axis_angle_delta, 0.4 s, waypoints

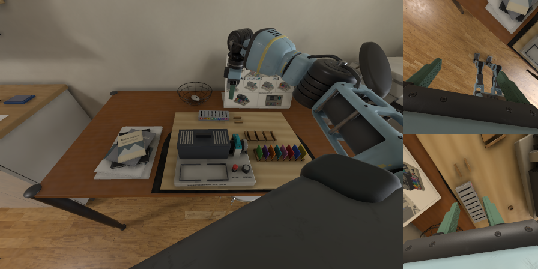R 645 -398 186, -1 -1 -100, -79 61 0, 47. L 397 303 401, 0 0 -100, 0 -100 0, 110. Base. Head -24 47. Camera 180 -33 521, 62 -28 -73, -41 -91 0

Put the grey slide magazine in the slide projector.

right position: 0.0 0.0 0.0; rotation: -0.51 -0.40 -0.76 0.1
left position: 0.0 0.0 0.0
base: -0.2 -0.9 1.2
